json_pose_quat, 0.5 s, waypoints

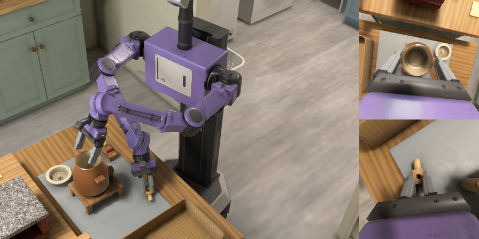R 529 184 31, 29 44 -85, 84 -55 0, 23. L 680 24 263, 44 -10 -89, -22 -97 0, 83. Base. Camera 1444 995 1498, -60 -44 -66, -60 80 2
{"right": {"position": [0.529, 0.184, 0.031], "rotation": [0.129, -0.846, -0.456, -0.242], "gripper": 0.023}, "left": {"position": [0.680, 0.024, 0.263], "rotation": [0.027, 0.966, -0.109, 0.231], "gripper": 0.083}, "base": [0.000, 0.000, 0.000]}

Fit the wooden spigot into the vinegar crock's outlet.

{"right": {"position": [0.528, 0.183, 0.052], "rotation": [0.128, -0.848, -0.453, -0.242], "gripper": 0.000}, "left": {"position": [0.679, 0.023, 0.263], "rotation": [0.028, 0.966, -0.109, 0.232]}}
